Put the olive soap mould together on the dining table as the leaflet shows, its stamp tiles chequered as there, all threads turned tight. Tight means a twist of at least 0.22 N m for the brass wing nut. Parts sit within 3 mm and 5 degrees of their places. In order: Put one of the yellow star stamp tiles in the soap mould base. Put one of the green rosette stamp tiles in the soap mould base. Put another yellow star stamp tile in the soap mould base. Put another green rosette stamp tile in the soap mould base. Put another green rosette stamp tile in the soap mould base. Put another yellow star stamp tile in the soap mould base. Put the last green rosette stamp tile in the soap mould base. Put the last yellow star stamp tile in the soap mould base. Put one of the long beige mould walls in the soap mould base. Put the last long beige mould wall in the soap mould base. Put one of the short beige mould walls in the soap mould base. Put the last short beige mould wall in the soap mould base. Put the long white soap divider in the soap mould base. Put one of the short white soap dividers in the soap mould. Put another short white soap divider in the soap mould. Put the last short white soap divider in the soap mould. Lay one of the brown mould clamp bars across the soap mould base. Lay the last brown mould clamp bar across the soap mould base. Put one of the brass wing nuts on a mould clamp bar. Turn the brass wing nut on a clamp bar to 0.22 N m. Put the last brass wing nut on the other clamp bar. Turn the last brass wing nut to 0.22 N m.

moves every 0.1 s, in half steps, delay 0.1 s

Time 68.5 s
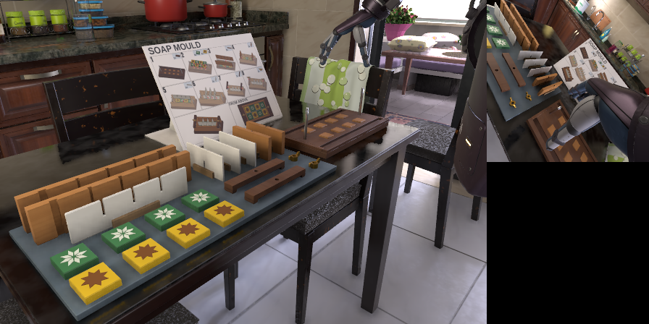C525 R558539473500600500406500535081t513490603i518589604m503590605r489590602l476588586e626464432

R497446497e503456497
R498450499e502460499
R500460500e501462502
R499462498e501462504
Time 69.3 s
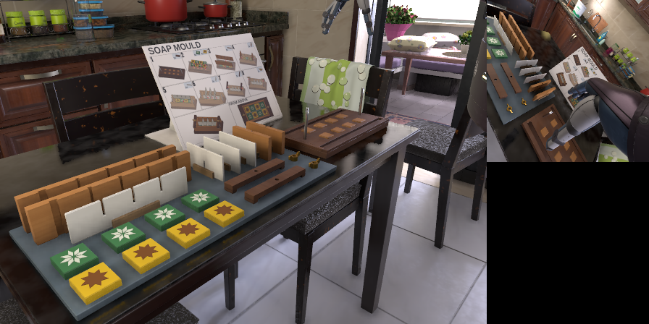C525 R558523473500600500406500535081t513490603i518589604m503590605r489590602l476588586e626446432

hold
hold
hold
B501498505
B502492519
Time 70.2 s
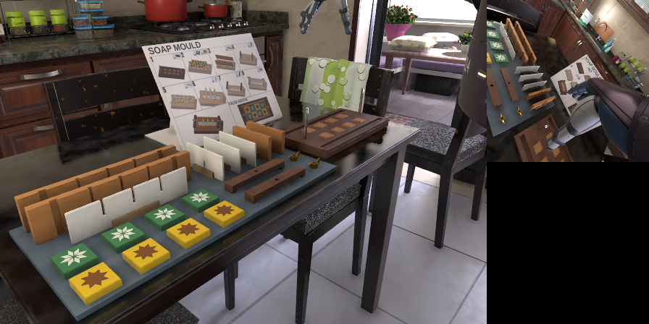C525 R540523477500600500402500521081t513490603i518589604m503590605r489590602l476588586e613446446

B508473561
B507477553
B505482540
B503490523
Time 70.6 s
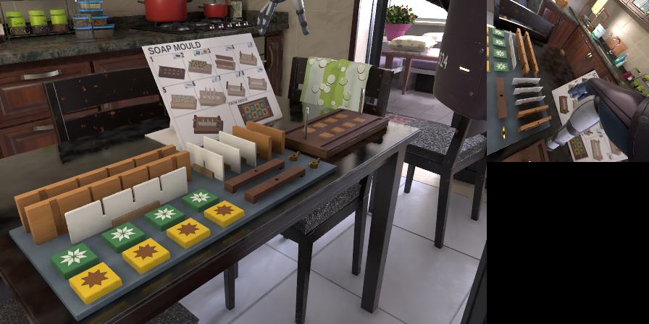C525 R519523477500600500400500505081t513490603i518589604m503590605r489590602l476588586e596446458

hold
hold
hold
hold
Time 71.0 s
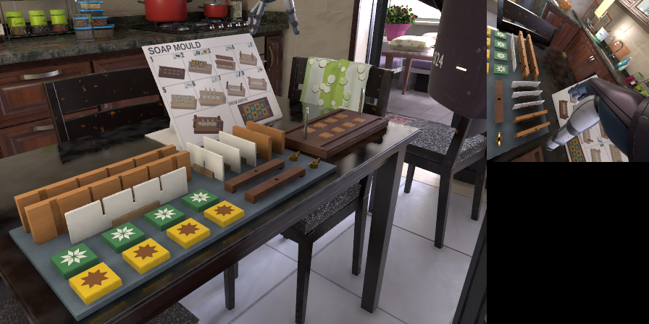C525 R517522476500600500400500504081t513490603i518589604m503590605r489590602l476588586e594446459

hold
hold
hold
hold
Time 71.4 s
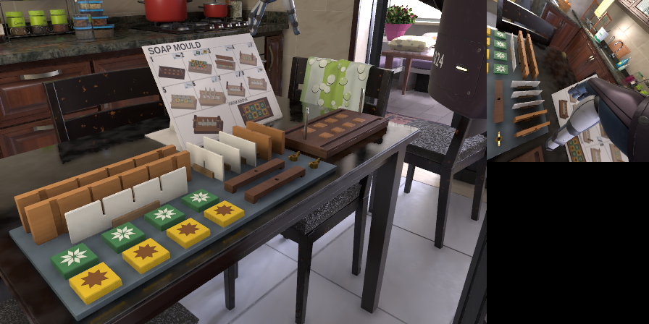C525 R517523477500600500400500504081t513490603i518589604m503590605r489590602l476588586e595446459

hold
R494502495497500505500
R485508490493498512500e509524518
R477512484490496522500e514538527
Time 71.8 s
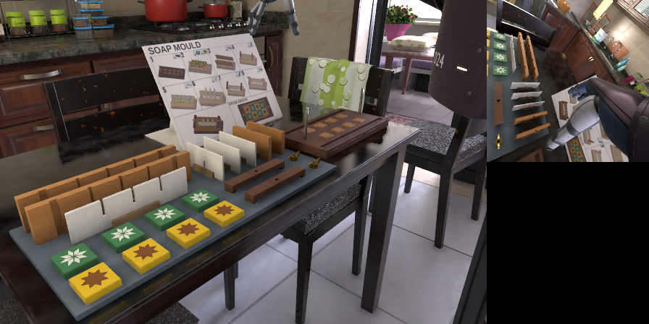C525 R515523476496600497400496503081t513490603i518589604m503590605r489590602l476588586e596448460

R467516478486496529500e516554535
R453518474484496538500e517572543
R443520469483498540500e511586547
R435522463483502540500e502600549
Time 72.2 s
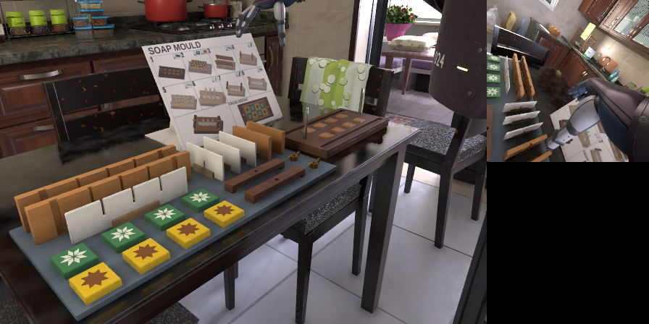C525 R506527470471594485404471503081t513490603i518589604m503590605r489590602l476588586e598462469

R427528456485504535500
R421534444487504527500e465608545
R420540425490500517500e447608538
R423546406497494503500e428602531
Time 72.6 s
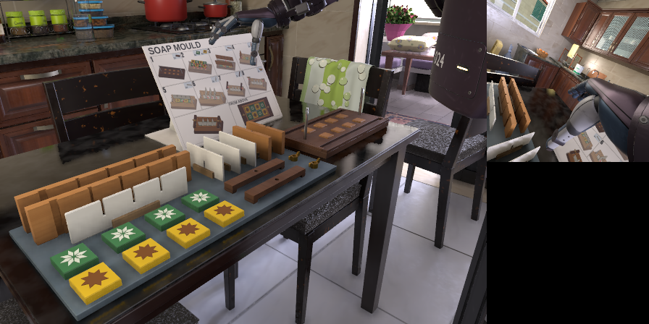C525 R491533460453585477412454509081t513490603i518589604m503590605r489590602l476588586e595479476

R432544386504484493500e409586522
R447542367512472482500
R467538357518462476500e390546501
R490532357524452474500e392530494
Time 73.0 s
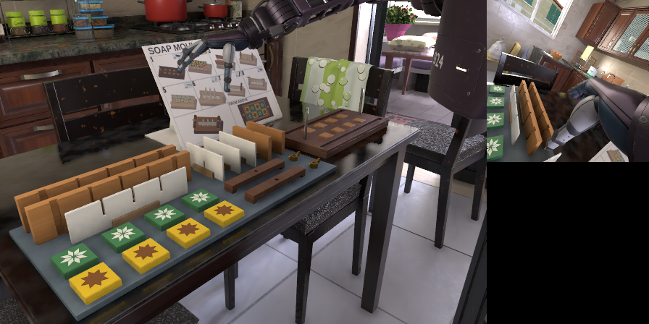C525 R479543435463589474408461494081t513490603i518589604m503590605r489590602l476588586e576497481

R509522366528444475500e396506484
R525514385533440476500e405490480
R536508408532444480500e421478479
R538506431527450484500e438478480
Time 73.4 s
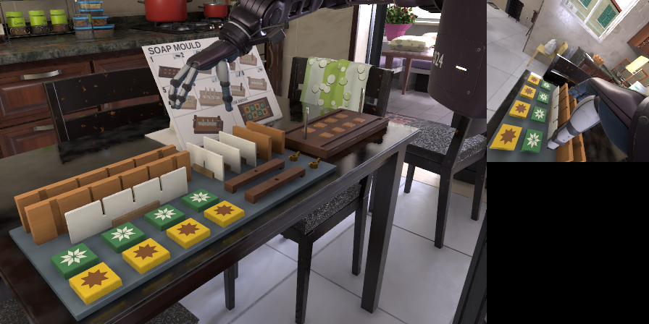C525 R484548407491599488417486446081t513490603i518589604m503590605r489590602l476588586e550498476

R534502451523458487500
R526500468516470489500
R517500480509482493500e483486490
hold
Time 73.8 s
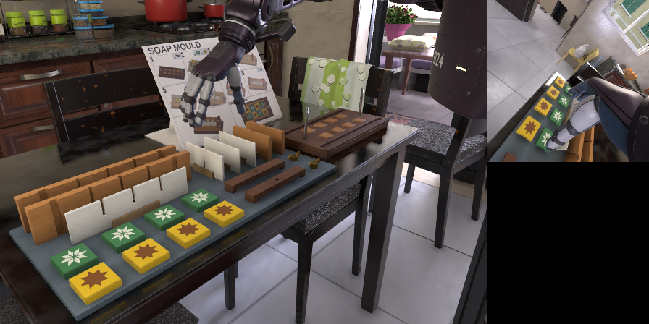C525 R490548400500600499432500427081t513490603i518589604m503590605r489590602l476588586e542495473

hold
R501498498500500500500
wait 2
R499500498
R499510498t500511501i500489501m500488500r500488500l500491504
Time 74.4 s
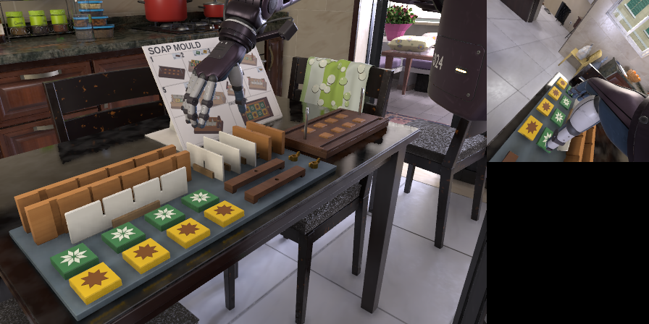C525 R490548400500600500432500426081t513490603i518589604m503590605r489590602l476588586e542494473

R501530498i500488501
R501556498t500507500i500494500m500490500r500490500l500493503
R499586498t500504500i500497500
R499604498t500507501i500496500m500498500
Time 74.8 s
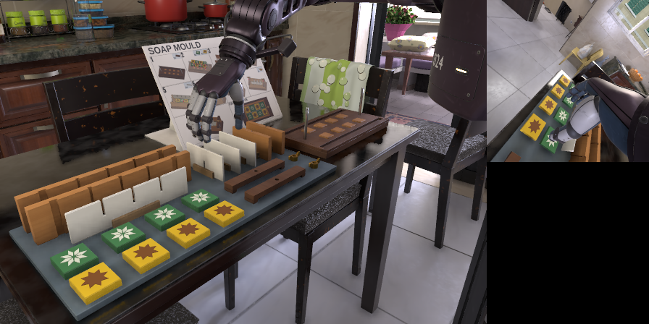C525 R490557400500600500432500426066t513500604i518579605m503578605r490578602l476579590e541497472

R501610498t500502500i500499500m500500499
R502604499i500500499m500499500l501498501
R502586499501500502500i500501500m500500501
R502564499m500500501e492532488
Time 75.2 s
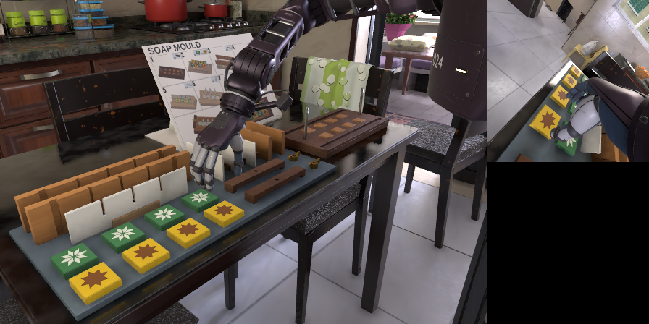C525 R490580400501600500432500426061t513503604i518576605m503577605r490577602l477578590e538508470

R501542498l500501500e493518491
R501522498m500500499
R501510498
R501504498
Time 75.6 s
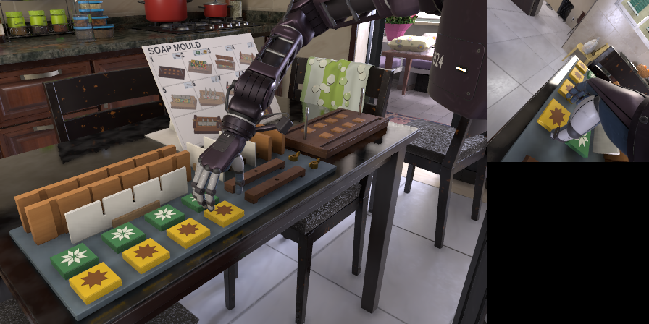C525 R490588400500600500432500426062t513502604i518577605m503576605r490577602l477579590e536513468

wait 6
R501498498
hold
hold
hold
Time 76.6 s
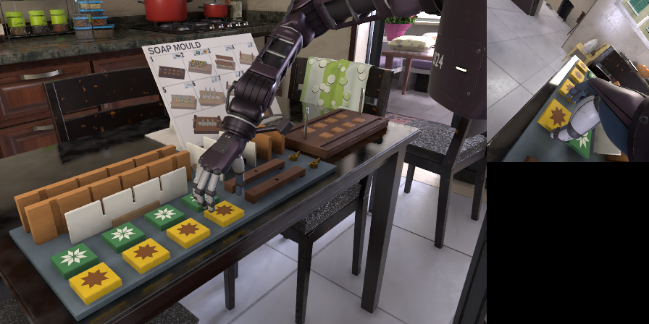C525 R490588400500600500432500427062t513502604i518577605m503577605r490577602l477579590e536513468

R501510498
R501520498
R499528498
R501528498t500506500i500495500m500495500r500496500l500496501
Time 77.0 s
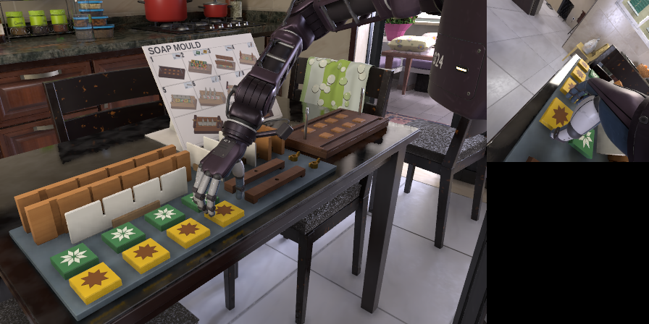C525 R490591400500600500432500426062t513502604i518577605m503577605r490577602l477579590e536515467

R502522499
R502516499t500506500i500495500m500495500r500496500l500495501
Rt500505500i500495500m500495500r500496500l500494500
Rt499500500i500499500m500495500r500495500
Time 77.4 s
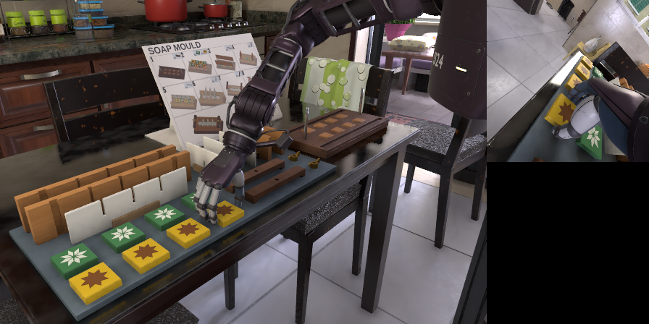C525 R490596400500600500432500427051t513507604i518571605m503571605r490572602l477572592e536518466

Rt500504500i500499500m500499500r500494500l500497500
Rt500511500i500496500l500499500
Rt501517499i500493500m500499500r500499500
Rt501517499m500497500r500498499
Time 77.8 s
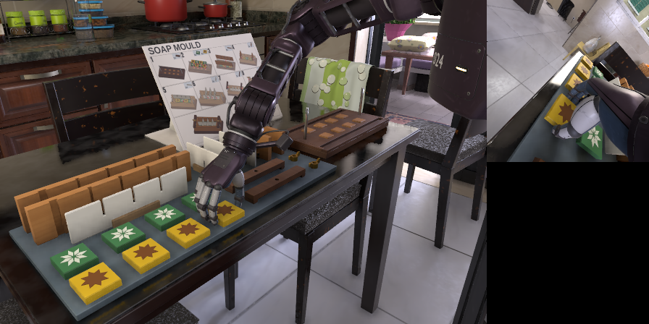C525 R490595400500600500432500427050t513508605i518571605m503571605r489569603l477569592e536518466

Rt500516498i500492499m500496499l500499500
Ri500491499m500495499r500498500
hold
R499490498
R503480503500502500500
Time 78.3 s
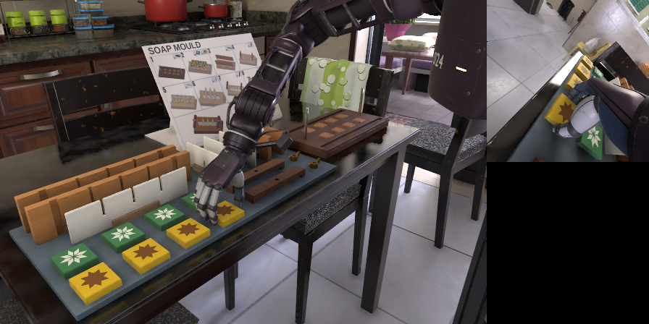C525 R490595400500600500432500427049t513509605i518571605m503571605r489570602l477568592e536517466

R517468522499506498500
R533458543497510497500
R547454561496514495500
R556454573494518495500
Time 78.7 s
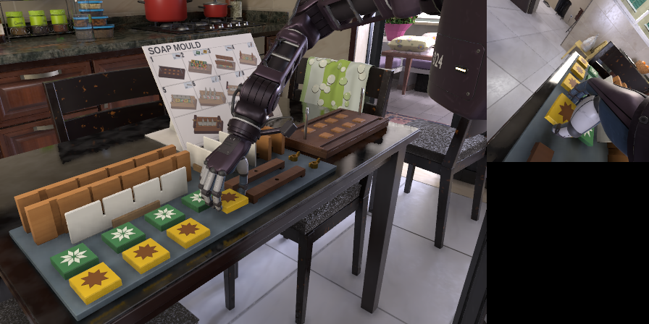C525 R495588406501600498428500430049t513509605i518571605m503571605r489570602l477568592e546511473

R563456580494520495500
R563458580496520495500
R564464577496522495500
R566470577497524497500
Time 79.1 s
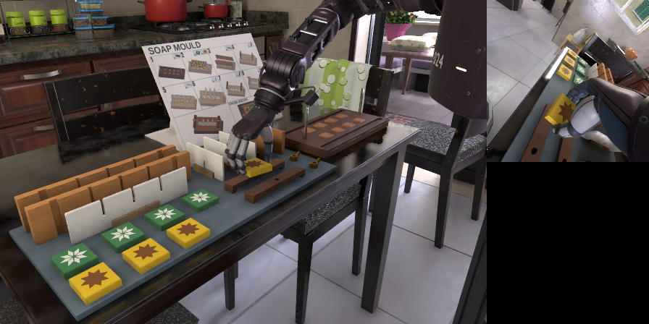C525 R507579424504600495419500442049t513509605i518571605m503571605r489570602l477568592e570502480

R571474580499526496500
R570478578499528498500e617468487
R572484577502530499500e616466477
R574490575504530499500e606468470
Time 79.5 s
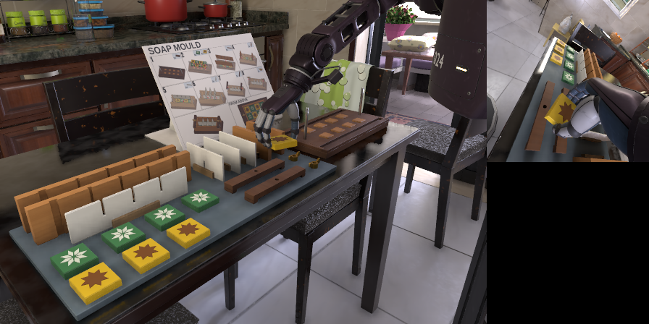C525 R522573441504600493409500459049t513509605i518571605m503571605r489570602l477568592e596495478

R576494576503532497500
R576498576504534499500
R576502576506534498500
R574506575506534498500e550468465
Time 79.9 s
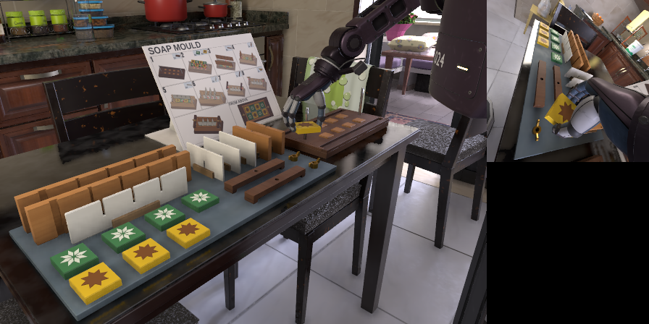C525 R537572456503600494402501480049t513509605i518571605m503571605r489570602l477568592e610488472

R572508575506536498500e539470470
R572510577506536498500e530476475
R573512579506534498500
R569514580506534498500
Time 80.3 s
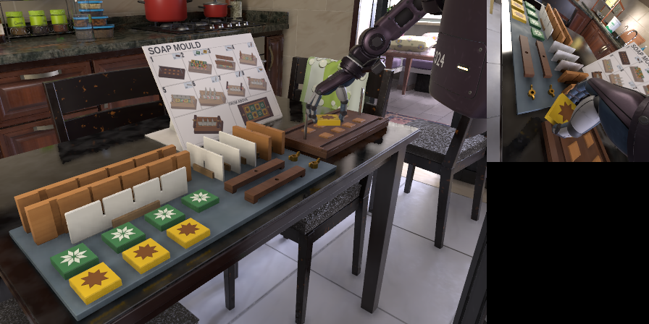C525 R555574476502600498400502509049t513509605i518571605m503571605r489570602l477568592e622482464

R569514580506536498500t499515498
R567514583506536498500
R562514586504534499500
R557512588504532499500
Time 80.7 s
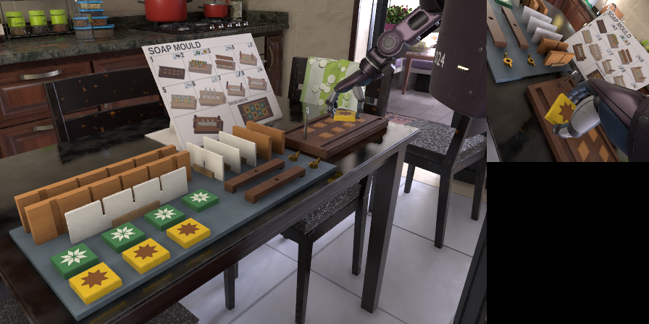C525 R567577491502600500405502532049t512509605i518571605m503571605r489570602l477568592e629487459

R555514590504532499500
R554514593504532501500
R549514590502530501500
R543514585502526501500
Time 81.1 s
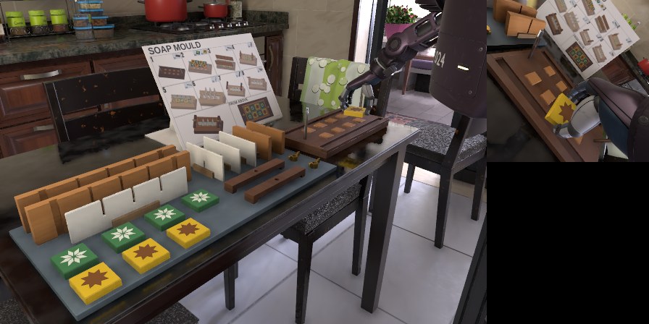C525 R580581511502600501415501553049t512509605i518571605m503571605r489570602l477568592e632498456

R531516570502522501500
R518518549502516499500
R507518525
R500516506
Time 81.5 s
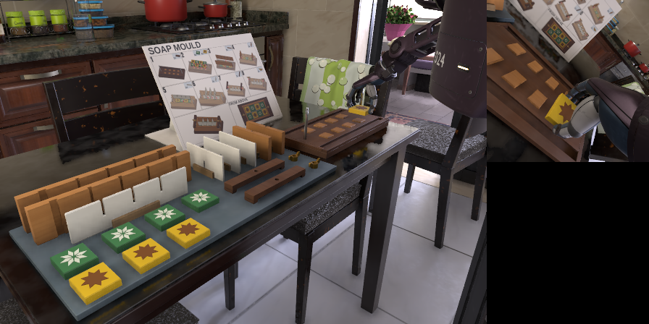C525 R587585526500600501425500566049t512509605i518570605m503571605r489570602l477568592e629508459

R498510501
R498504499502500499500
hold
R497500497
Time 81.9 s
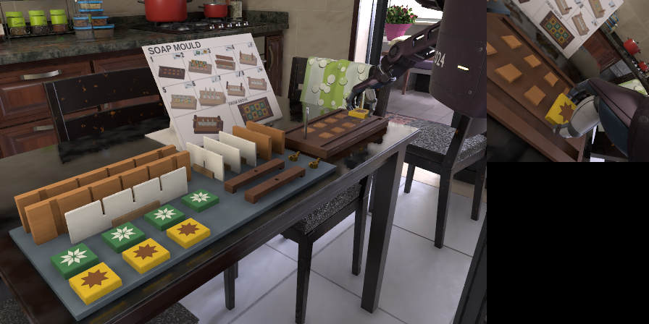C525 R588587528501600502426499567049t512509605i518570605m503571605r489570602l477568592e628511459

hold
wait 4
R495498497t501516498i499492500r501497499
hold
hold
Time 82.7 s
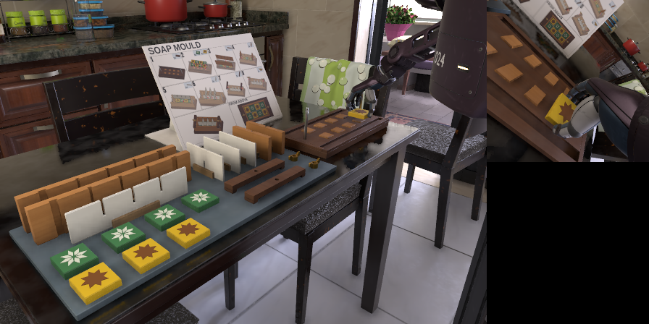C525 R587588527501600502426499567049t512509605i518571605m503571605r489570602l477568592e628511459

hold
hold
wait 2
R498506501494500502500t501524495i500487498m501493499r500496500
R498514501490500503500t502533492i500482498m501491499r500495500
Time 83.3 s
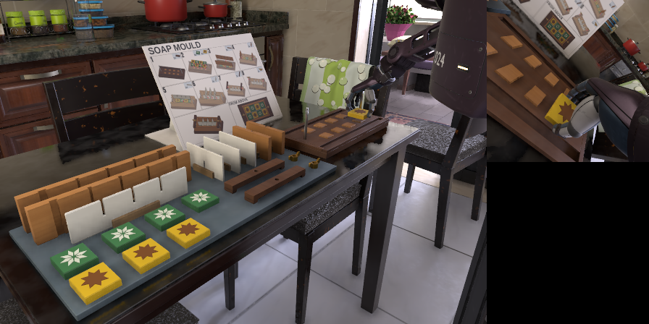C525 R587588527501600502426500567049t513509605i517571605m503571605r490570602l477568592e627512459

R496516501492500502500
R498512499t502534490i500480497m500489498l500498500
R498508499t502534491
R499506498t501526494i500485498m500492499r500496500l500499500
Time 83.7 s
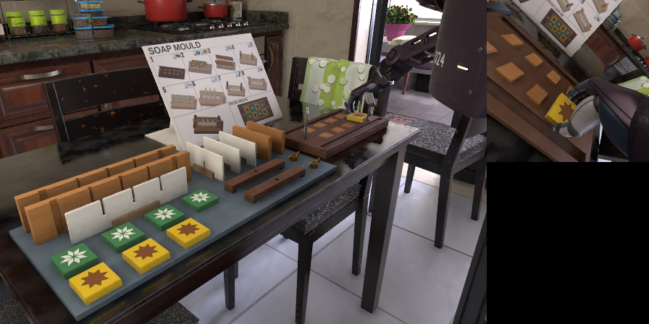C525 R587591528499600497425502567048t513510604i517571605m504571605r490570602l477567592e625515460

R498504499t500509499i500495500m500497500r500499500l500501500
Rt500499500i500501500m500501500r500501500l500503500
R497500497t500497500i500503500m500503500r500503500l500504500
Rt500496500i500505500m500505500r500505500l501504500
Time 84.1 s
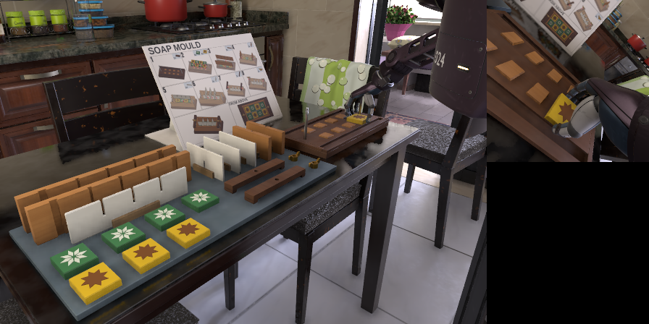C525 R587592528499600497426502567051t513508605i518572605m503571605r490571602l477568592e625516460

R499500498t500494500i500506500m500506500l500506500
Rt500496500i500502500m500506500r500502500
Rt500499500i500499500m500505500
Rm500504501l500501500
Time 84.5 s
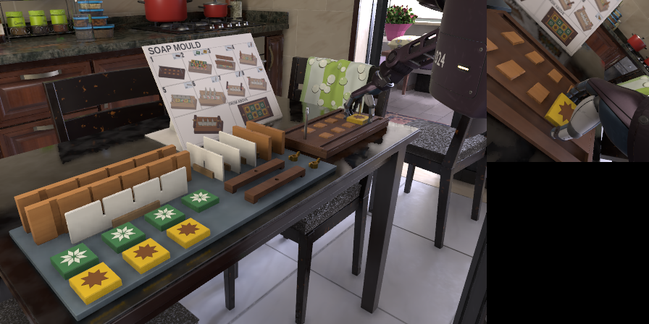C525 R587592528499600497426502567061t513503605i518577605m503576605r489575602l477574592e625516460

R498496499l500502500
R498484499
R494466495500498500500t500499500i500501500m500502500r500502500l500502499
R483446484500494500500m500498500l500503499
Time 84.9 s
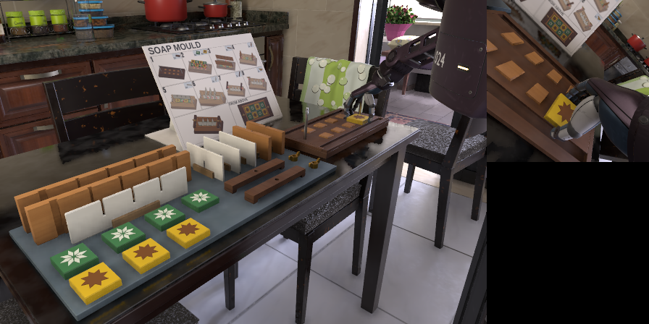C525 R587591528499600497426502567062t513503605i518575605m503580606r489575602l477575592e625515460

R468432470500488500500e516438499
R449434454500480500500i500501500m500497500e515436496
R433442440501474502500e510444497
R425452434501470502500
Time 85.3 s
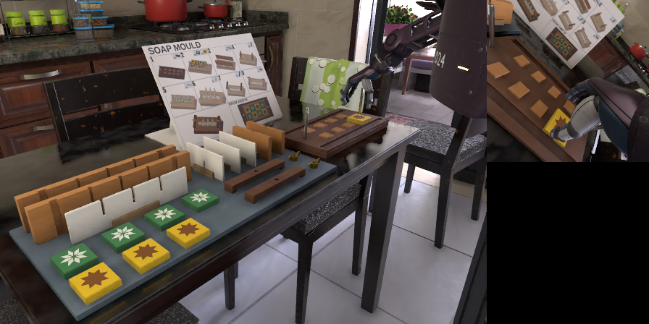C525 R581578522500600497420501560062t513503605i518576606m503578606r489577602l477578591e629503460

R421460429500468500500
R420468425500466500500
R422474425498466501500
R420478423498466501500
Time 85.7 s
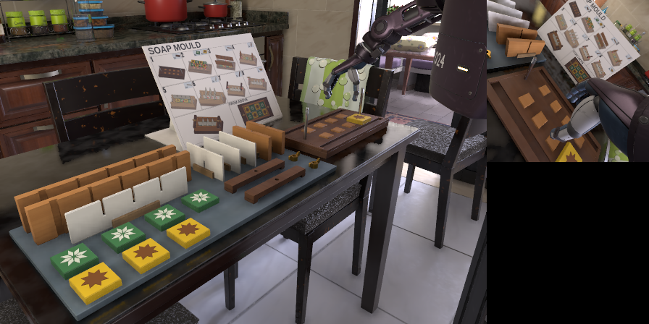C525 R565569508500600498408501540062t513502605i518577606m503577606r489577602l477578591e628493460

R419482421501466502500
R420488419501464502500
R422494418498464501500
R422498416498464501500
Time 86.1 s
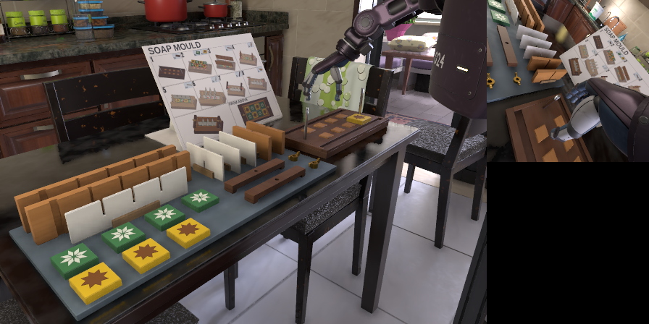C525 R547566489500600498401501512062t513502605i518577606m503577606r489577602l477578591e620487466

R422502416500466500500
R424506418500466500500
R424510416500466500500
R426514415500466500500
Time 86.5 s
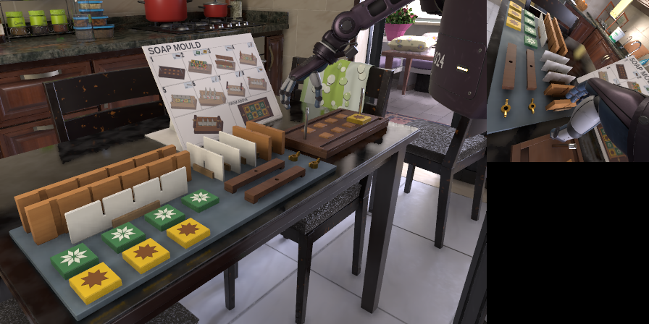C525 R531566471501600498401501486062t513502605i518577606m503577606r489577602l477578591e607487474

R428516417501466502500
R426518415501468502500
R426520415500468500500
R428520417500470500500
